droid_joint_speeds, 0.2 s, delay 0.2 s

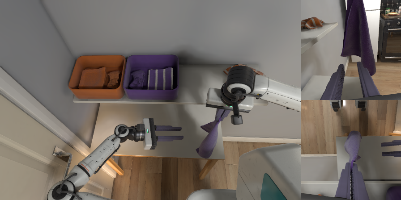R joints 126 5 -87 78 -61 102 -95, 405 26 1227, 9 -1 -100, 16 99 0, 3. L joints 84 83 -100 114 -19 46 -90, 402 167 1057, 16 -94 -32, -98 -18 4, 31. Torso joints 403. Base. Camera 61 202 1923, 51 11 -86, 6 -99 -8

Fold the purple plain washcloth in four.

[-0.05, 0.05, 0.06, 0.07, -0.04, 0.00, -0.27, 0.96, -0.03, -0.01, 0.00, 0.08, 0.04, -0.12, 0.00, 0.75, 0.000, 0.000, 0.000, 0.00]
